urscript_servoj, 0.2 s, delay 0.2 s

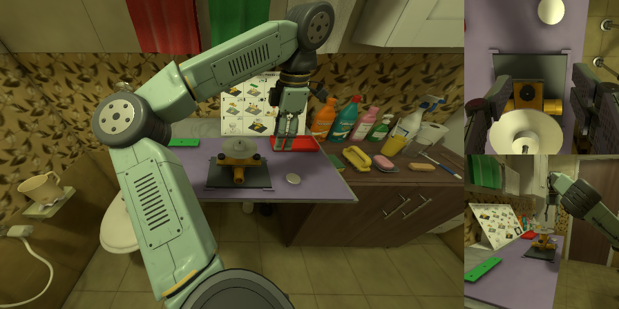R joints -44 117 62 100 57 109 18, 622 -105 186, 0 -1 -100, -100 -6 0, 60. Torso joints 605. Base. Camera 240 6 438, 76 6 -65, 7 -100 0
servoj([-0.7703, 2.0367, 1.0838, 1.7483, 0.9903, 1.9016, 0.3112])
rq_move(128)
set_torso([0.605])
set_base([0.000, 0.000, 0.0000])

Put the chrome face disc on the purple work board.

servoj([-0.9337, 1.9730, 1.0309, 1.7267, 1.0407, 1.9877, 0.4873])
set_base([0.000, 0.000, 0.0001])
